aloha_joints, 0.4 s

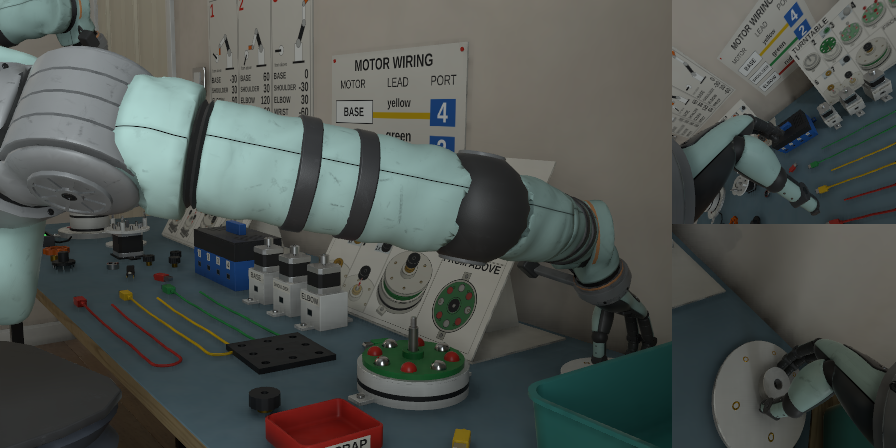R joints 70 58 -62 55 75 -57 59, 694 -432 21, 0 0 -100, 93 -37 0, 43, tips 13 10 105, 20 67 106, 6 66 105. L joints 84 95 -43 122 116 -98 82, 479 291 308, -1 0 -100, -100 0 1, 81, tips 13 10 103, 18 -89 104, 3 -90 105. Torso joints 184. Base. Camera -202 -724 339, 76 64 -16, 64 -76 0
[1.471, 1.660, -0.753, 2.129, 2.024, -1.705, 1.429, 1.00, 0.013, 0.010, 0.103, 0.018, -0.089, 0.104, 0.003, -0.090, 0.105, 1.223, 1.021, -1.090, 0.960, 1.302, -0.987, 1.021, 0.54, 0.013, 0.010, 0.105, 0.020, 0.067, 0.106, 0.006, 0.066, 0.105, 0.184, 0.000, 0.000, 0.000]

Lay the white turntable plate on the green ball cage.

[1.471, 1.660, -0.753, 2.130, 2.024, -1.705, 1.429, 1.00, 0.013, 0.010, 0.103, 0.018, -0.089, 0.104, 0.003, -0.090, 0.105, 1.223, 1.021, -1.090, 0.960, 1.302, -0.987, 1.021, 0.46, 0.013, 0.014, 0.104, 0.020, 0.060, 0.106, 0.005, 0.062, 0.105, 0.184, 0.000, 0.000, 0.000]
